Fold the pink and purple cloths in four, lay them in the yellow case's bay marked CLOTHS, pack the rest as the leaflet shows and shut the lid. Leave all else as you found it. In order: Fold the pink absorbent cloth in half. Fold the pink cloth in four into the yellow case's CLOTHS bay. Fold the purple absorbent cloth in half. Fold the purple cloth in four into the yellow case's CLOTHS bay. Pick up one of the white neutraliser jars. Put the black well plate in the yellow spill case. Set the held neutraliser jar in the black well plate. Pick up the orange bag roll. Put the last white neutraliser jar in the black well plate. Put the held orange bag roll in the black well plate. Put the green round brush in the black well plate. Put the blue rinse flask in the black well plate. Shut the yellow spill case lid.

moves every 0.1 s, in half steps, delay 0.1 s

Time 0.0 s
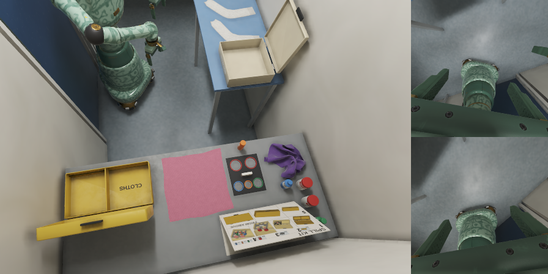C568 R444803500499600500459500409110e389721463 L450768558500600500459500409110e464703629

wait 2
B502500498
B504499497
R500500500 L500500500 B506499495
B507498493
B509498492
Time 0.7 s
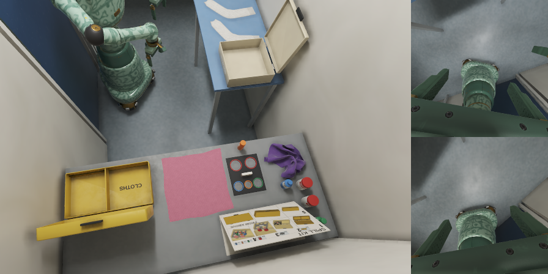C568 R445803498499600500458500409110e389721462 L451768556500600500458500409110e465703627

B510498491
B512497489
B514497487
B516497486
B517496485
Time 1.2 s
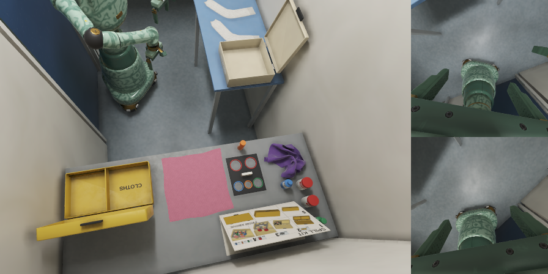C568 R447803490500600500454500411110e389721456 L455768548500600500454500411110e472703619

B518495483
B519495482
B521496481
B522495480
B523495479
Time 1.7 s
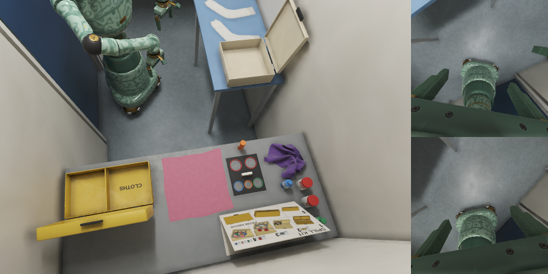C568 R449803478500600500449500414110e389721448 L460768536500600500449500414110e482703604

B524495479
B525494477
B525494477
B526494477
B527494476
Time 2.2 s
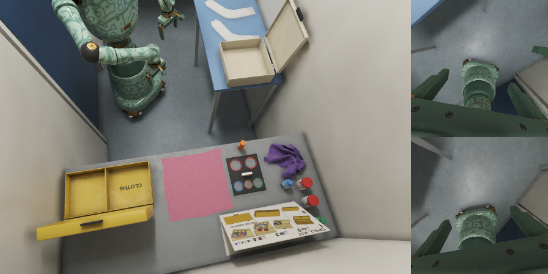C568 R451803460499600500441500419110e389721437 L467768516500600500441500419110e494703585

B527493475
B527493475
B527494475
B527494475
B527494475
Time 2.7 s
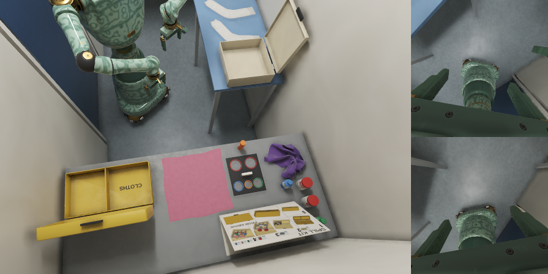C568 R451803444500600500435500424110e387721424 L472768498500600500435500424110e506703562

B527494475
B527494476
B527493476
B526494477
B525494477
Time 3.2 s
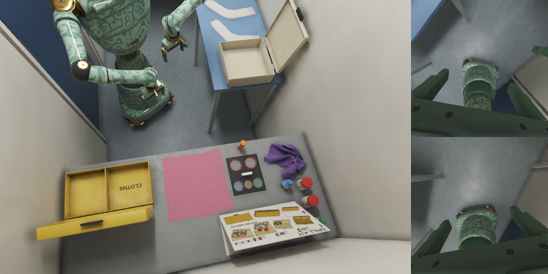C568 R449803424499600500427500431110e384721412 L476768476500600500427500431110e515703538

B524494478
B523494479
B522495480
B521495480
B521496481
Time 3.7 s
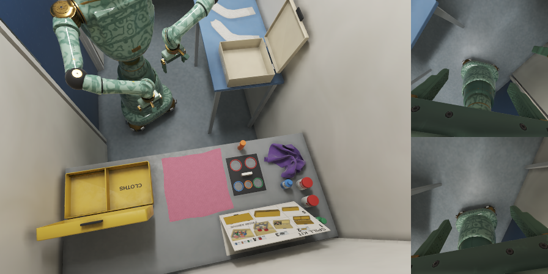C568 R446803408500600500422500437110e380721401 L477768458500600500422500437110e522703516

B519496483
B517496485
B515496486
B515497487
B513497488
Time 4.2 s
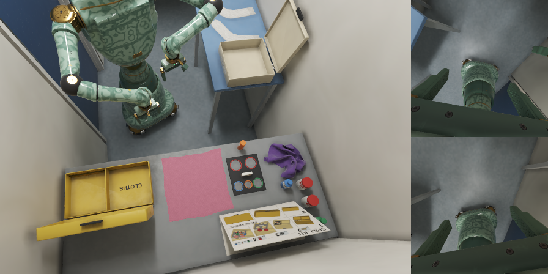C568 R444803397500600500418500442110e377721393 L477768444500600500418500442110e525703499

B511498490
B509498491
B508498493
B506499495
B504499496
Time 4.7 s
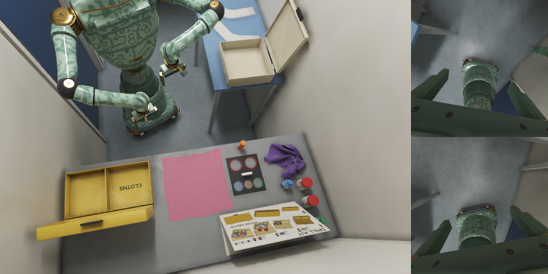C568 R442803391500600500417500445110e375721389 L477768437500600500417500445110e527703489

B502499498
hold
B502501499
B503502497
B505502496
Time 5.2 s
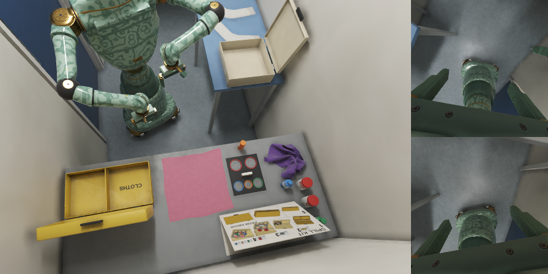C568 R441803389500600500416500446110e375721388 L477768435500600500416500446110e527703487

B506502495
B508503494
B509504492
B511505491
B512505490
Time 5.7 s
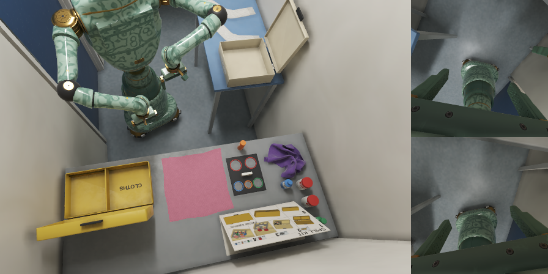C568 R442803386500600500415500448110e375721386 L479768431500600500415500448110e530703482

B514505489
B515506487
B517507486
B518507485
B519508484
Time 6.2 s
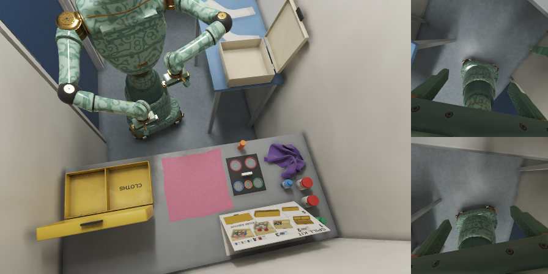C568 R443803380500600500413500451110e377721383 L482768423500600500413500451110e536703472

B520508483
B522508482
B523509481
B523510481
B524510480
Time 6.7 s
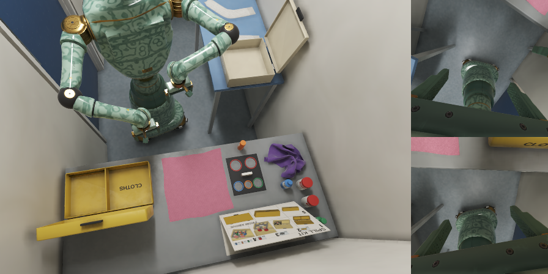C568 R445803369500600500409500458110e378721378 L487768410500600500409500458110e543703456

B526510479
B526510479
B526510479
B527510478
B527510478
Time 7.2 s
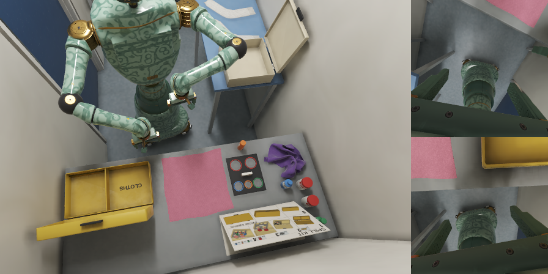C568 R446803358500600501407500464110e380721371 L490769396500600500407500464110e550703436

B527511478
B528511477
B528511476
B528511477
B527511478
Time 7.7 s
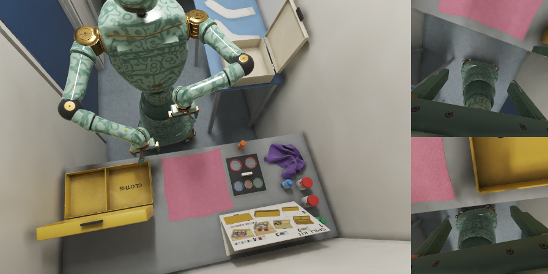C568 R446803346500600500404500472110e381721364 L493768380500600500404500472110e556703414

B527510478
B527510477
B527510478
B526510479
B525510479
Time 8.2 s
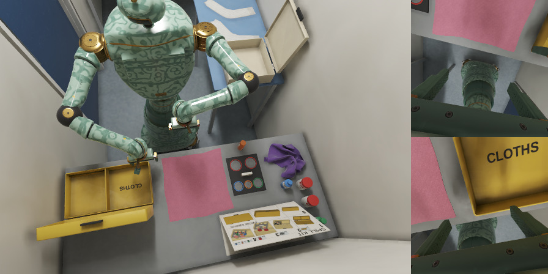C568 R444803332500600501402500481110e382721357 L495768361500600500402500481110e561703392

B525510479
B524510480
B523509481
B522508482
B521508483
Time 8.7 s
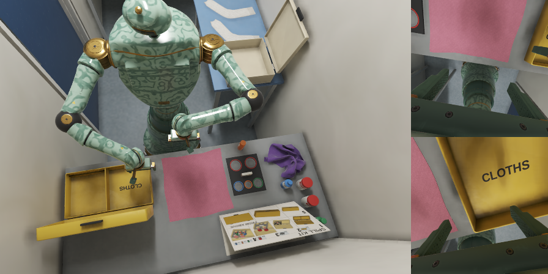C568 R442803322500600501401500488110e382721351 L495769348500600500401500488110e563703372

B520508484
B519508485
B517507486
B516506486
B514506488
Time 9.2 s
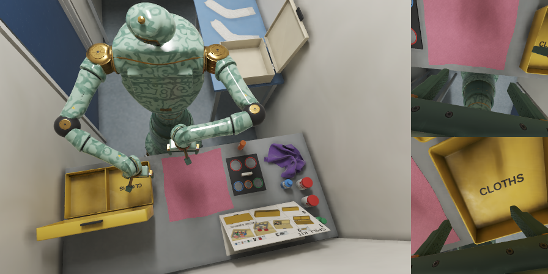C568 R440803313500600501400500495110e382721346 L494769335500600500400500495110e563703356

B513506489
B512505490
B510504492
B508503493
B507503494
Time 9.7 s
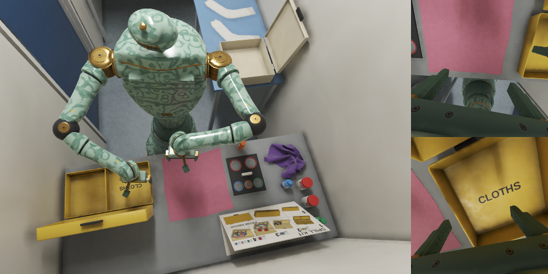C568 R439803308500600501400500498110e381721343 L493769328500600500400500499110e563703346

B506502496
B504501497
hold
hold
hold
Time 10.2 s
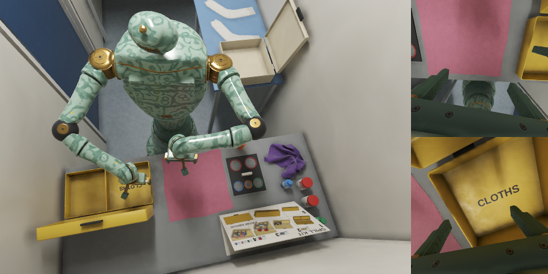C568 R438803306500600501400500500110e381721341 L493769325500600500400500500110e563703342

hold
hold
hold
hold
R514490523504498493476 L525508507504494503482
R532480551510496482465 L550516516509484506472
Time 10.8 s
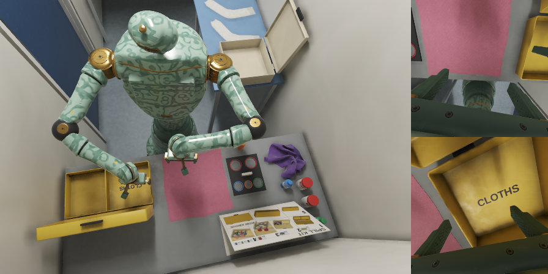C568 R438803306500600501400500500110e381721342 L493768326500600500400500500110e563703342

R566462585520498463500 L570522537520474514500
R596444609532504445490 L574524558532466525491
R613420615542516435500 L550512577541460539500
R618400610551526429489 L519494588547454550490
R610382594557534432500 L498472579548448555500
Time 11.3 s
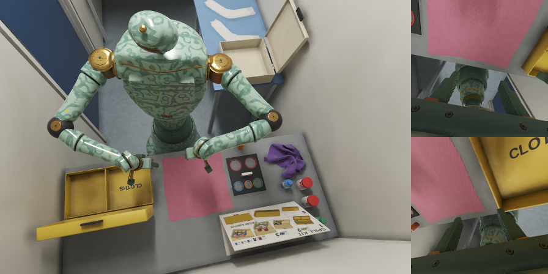C568 R457791329537590521407537508065e372727347 L508773337478595520405484472073e586713357

R597368577562540435496 L487454563548442557491
R579362551565546442500 L486442540546436556500
R564366527567550450500 L492436519545432552496
R549378502570552459500 L503432496541430547500
R537392481574554466500 L511432478542426543500
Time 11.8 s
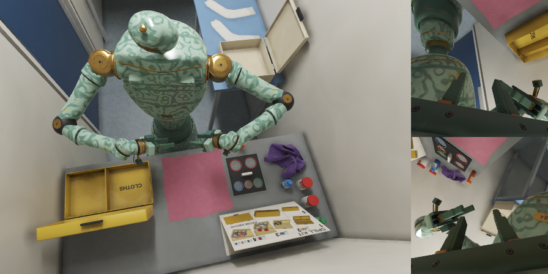C568 R482757346586539531450557565050e368743357 L507761351423559525450469419050e604720385

R522420462574554476500 L522440462543424539500
R511444447573554484500 L532450451542426535500
R503470444566548489500e483466492 L537462450537436528500
R501492447554538495500e486466489 L536476454530446522500
R496502450547534497500e498496500 L536484454529450520500
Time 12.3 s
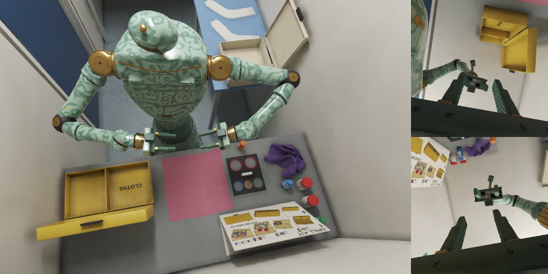C568 R487738336599510499500505600050e365743359 L514747342406527481519499402050e610712406

R494516442553538501500e512534511 L544488452532448521500
R490532427564546505500e527558516 L557494442540440524500
R485552411570554508500e540564514 L564506435548434526500
R481570404574558509500e547556508 L571522433556430528500
R478586406576562509500e551542498 L575538434560430528500
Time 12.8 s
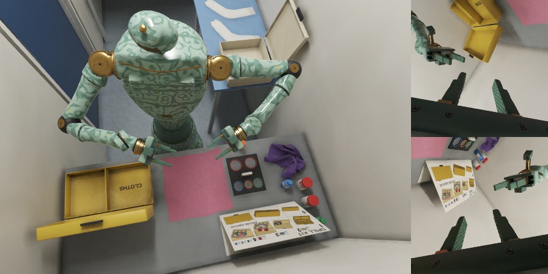C568 R486743321594519473532461586050e370751361 L525745329418522446558533426050e610707414

R477596414575564511500 L574554437561432529500
R475602423575564513500 L570570445562434527500
R474604436573564515500 L564584454564434525500
R474604448571566514500e558492467 L559594463567434524500
R477602465568568516500e546464452 L548600473567436522500
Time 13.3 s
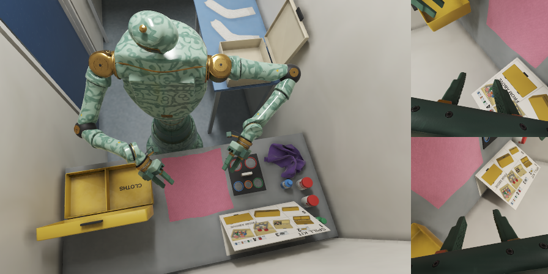C568 R479770296564559451570429506050e384758358 L546762312457548424566575510050e610711409

R479596481568570518500e543436439 L538602485569436520500e487518424
R480586498565570519500e545424438 L527602497570436516500e482516417
R483578515563570521500e556424444 L516596509569436510500e475516411
R486568530558570524500e570434455 L503588523570438506500
R495554536552566523500e581460472 L492576529569440500500
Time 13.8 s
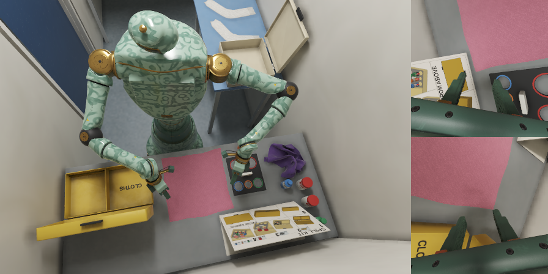C568 R474795292524592470556462427050e398743344 L556789309485586451525552582050e606716389

R507540536543554521500 L478562528562446494500
R514528529532540515500 L469546520553456492500
R515514517517522508500 L470528508534472495500
R511506508507510504500 L477516501519486496500
L490506500
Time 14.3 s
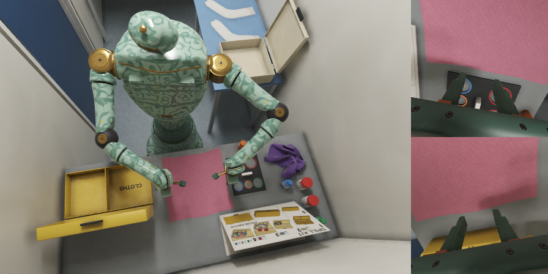C568 R475806299501600499520499402050e416738340 L550805314499600497483503599050e594721367

hold
hold
hold
R498512502 L498512502
R498528502 L497528504
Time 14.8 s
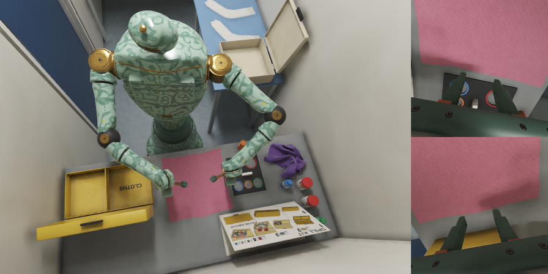C568 R476806300500600500519500402050e417738340 L549806314500600500481500598050e592721365

R495546503 L495544505
R495556503500498500500 L495554505
R495556503 L497556505500498500500
R497546504 L497546504
R500534502 L498534502
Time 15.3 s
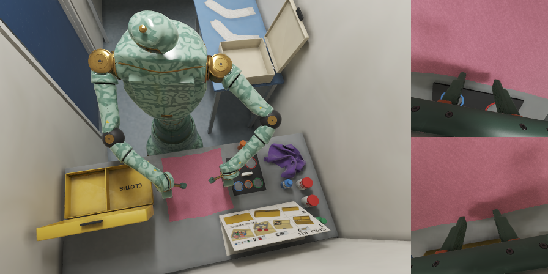C568 R475819300500600500519500402050e420744343 L548819315500600500481500598050e589727363

R500524502 L500524500
R500514502 L500514500
R500510500 L500508500
hold
hold
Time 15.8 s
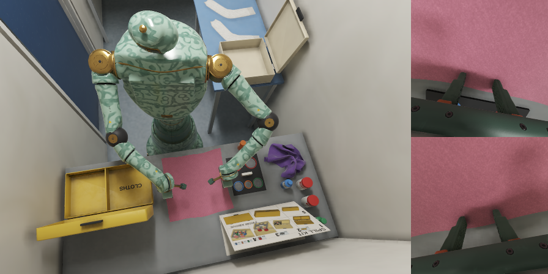C568 R475824300500600500520500402050e422747345 L548824315500600500481500598050e587731362

L500500502
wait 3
R500500502
R500504502 L500502500
R500506500
R500504500 L500504502
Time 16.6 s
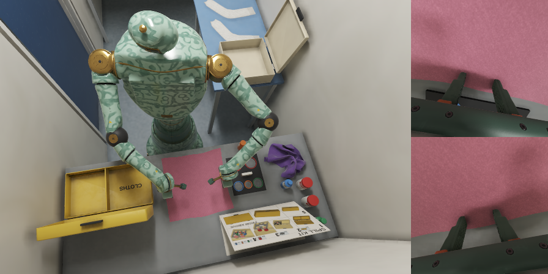C568 R475825300500600500519500402050e423747345 L548824315500600500481500598050e587731362

R500506500
hold
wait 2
R500504500500500500490 L500504500500500502490
R502504500500500500490 L498504500500500502490
R502504500500500500490 L498504502500500500490
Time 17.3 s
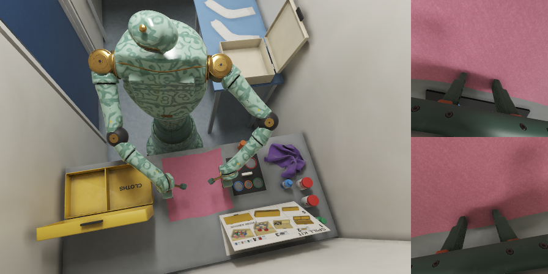C568 R475825300500600500519500402040e423747346 L548824315500600499480500598040e587731363

R504504501500500500490 L496504501500500500490
R504504501500500500490 L496504501500500500490
R504504503500500500490 L498504500500500500490
R502504502500500500490 L498504500500500500490
R502504502500500498490 L498504500500500500490
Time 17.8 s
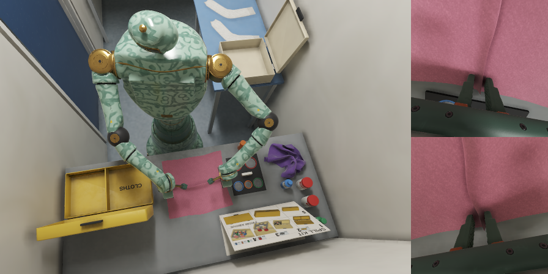C568 R475825301500600500519500402019e424747346 L547824315500600499480500598019e587731362

R504504501 L496504499
R504504501500500500495 L496504499500500500495
R504504501500500500495 L496504499500500500495
hold
R502504502
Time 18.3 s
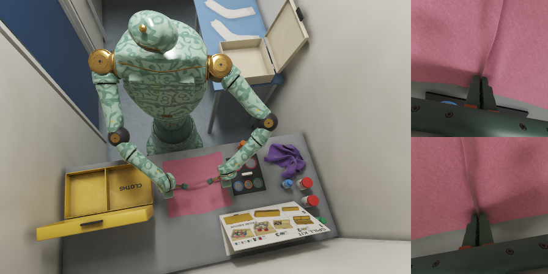C568 R476825301500600500519500402003e424747346 L547824315500600500480500598003e587731362

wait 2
R500500502 L500500502
R500492500 L498492500
R500478498 L498478498
R501460496498500500500 L501460496
R502444492494500499500 L502444492496502499500
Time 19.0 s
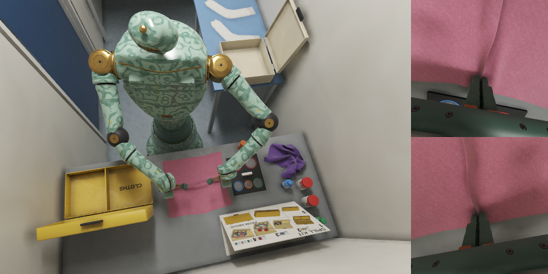C568 R476823300500600500519500402003e423746345 L546823314500600500480500598003e587730362

R503432486492500498500 L501432486492502500500
R504422482492500498500 L502424480490500498500
R504416480490500498500 L502418480490500498500
R506414479488500498500 L502416478490502498500
R505418476488500498500 L503418474490502498500
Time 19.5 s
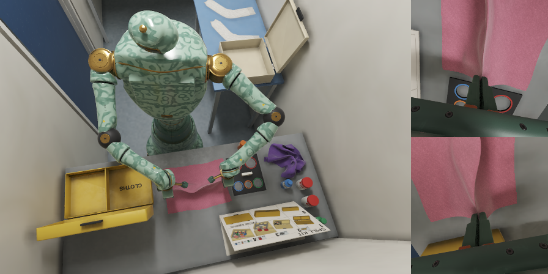C568 R477807297501600494519494402003e417738340 L547806311501600494481507598003e592722364

R506424471488500498500 L504426470488500498500
R507432465488500498500 L508434463486500497500
R508440459486500497500e508458489 L509442455486500497500e499474496
R509450455484500497500e510462492 L510450453486500497500e495478493
R510458453484500497500 L508456453484500497500e495484493
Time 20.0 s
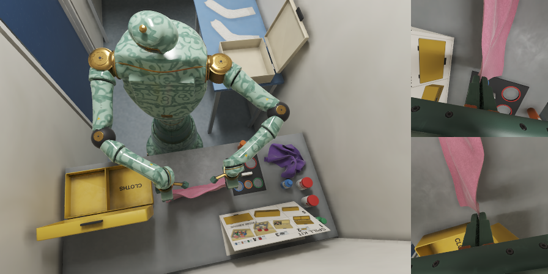C568 R479785288504598481519481404003e416726337 L549785301503598481482519597003e593714365

R508466459486500497500 L509466457484500497500
R506488473488500498500 L506490471488500498500
R502516488492500498500 L503516486492500498500
R499540506 L497538505
R496552520 L496552522
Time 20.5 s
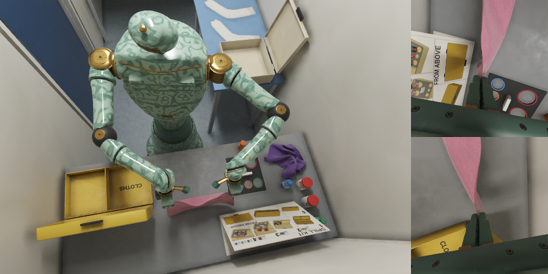C568 R481780279506595471518470406003e418724336 L550780292505595470483530594003e592713364

R492554537e475520503 L492554537500500500500
R490548549 L490548551502500500500
R488544559502500500500 L490544561
R487544565504500501500 L489544565502500500500
R486542567e469512504 L486544567504500501500
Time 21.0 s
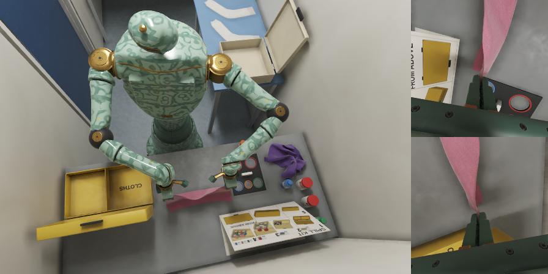C568 R479793289506595470518470406003e412730337 L548793302505595471483530594003e594718367

R486544567502500500500e473508503 L486542567
R487542565504500501500 L487540565502500500500
R486542567 L488542567502500500500
R488542567504500501500 L488544567504500501500
R489542565 L486542567
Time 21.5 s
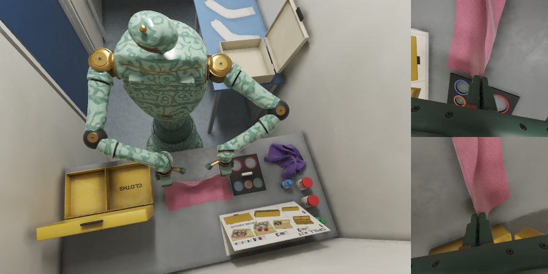C568 R475805307505596473518472406003e405735339 L545805320505596473482528594003e597723373

R489542563 L487540565
R488536561502500500500 L487536563502500500500
R488530557 L488530557
R489526553502500500500 L489526553e504510509
R490522549 L492520549
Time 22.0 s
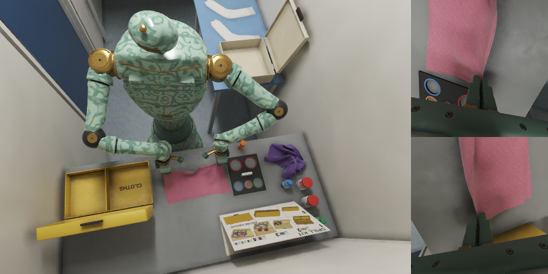C568 R472816323505596474518474405003e400742343 L542816336504597475482526595003e598729377

R490520549 L490518547
R492518547e495508505 L490518547
R494516542e498500500 L492516541
R494512531e500496498 L494512531
R496506520e501494496 L496508522
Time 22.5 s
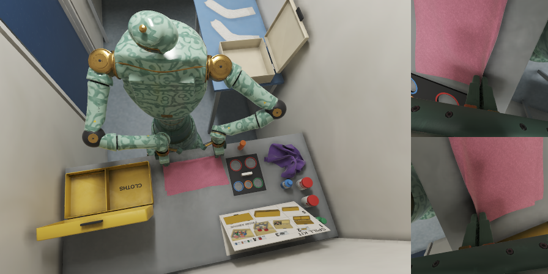C568 R470821336505597474518474405003e399745344 L539821349505597475482526595003e598732379

R498502510e500496498
Re500498500
hold
hold
R500500500500500500532 L500500502500500500532
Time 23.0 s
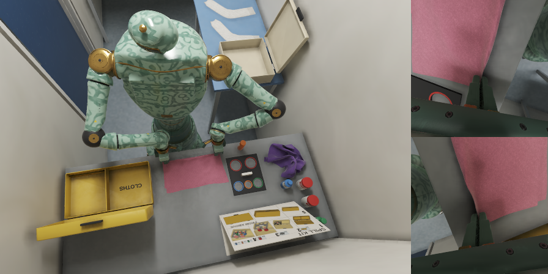C568 R469822339505597475518474405003e399744344 L539822352504597475482526595003e598733380

hold
hold
hold
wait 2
R500498502
R498496508 L498496508
